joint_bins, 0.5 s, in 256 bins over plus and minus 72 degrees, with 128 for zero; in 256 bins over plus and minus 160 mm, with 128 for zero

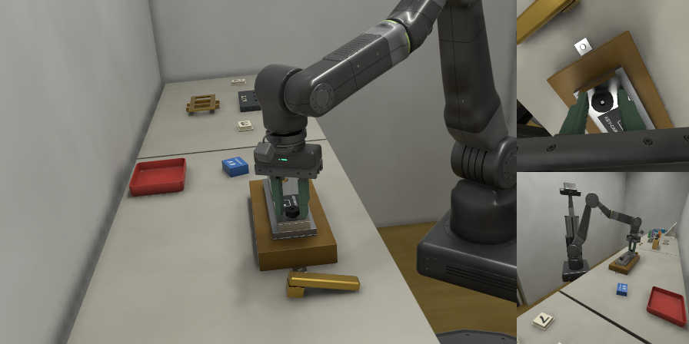R joints -73 29 76 0 75 147, 266 463 942, 0 0 -100, 96 28 0, 35. Torso joints 329. Base. Camera -263 1185 1394, 59 -71 -39, -79 -61 -9

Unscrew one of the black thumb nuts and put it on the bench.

128 128 128 128 128 128 0 128 128 128 128
